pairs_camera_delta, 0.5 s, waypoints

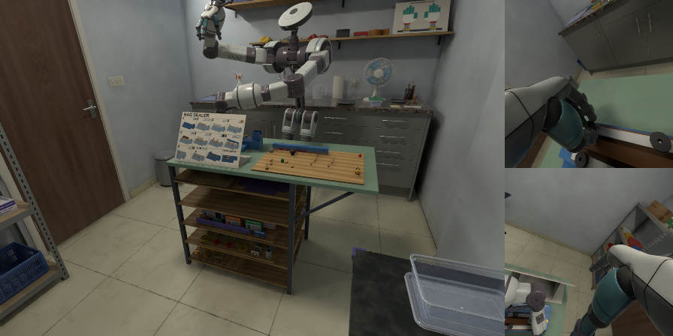R -247 -787 1526, 4 91 41, -63 34 -70, 119, tips 21 -14 152, 30 130 154, 6 130 155. L -201 -252 1749, 2 91 40, 33 37 -87, 15, tips 22 -41 153, 34 -76 155, 8 -76 154. Base. Camera 1395, -4 -91 -41

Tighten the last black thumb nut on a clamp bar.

R: position x=+0 y=+0 z=+1 rotation rx=-0.1 ry=+0.0 rz=+0.0 thumb thumb_x=+0 thumb_y=+0 thumb_z=+0 | L: position x=-2 y=-2 z=+0 rotation rx=+1.7 ry=+45.7 rz=+19.5 grip=-14 thumb thumb_x=+0 thumb_y=-13 thumb_z=-4 index index_x=-2 index_y=+7 index_z=-2 middle middle_x=+0 middle_y=+5 middle_z=-3 | base forward=+0 left=+0 turn_left=+0.0
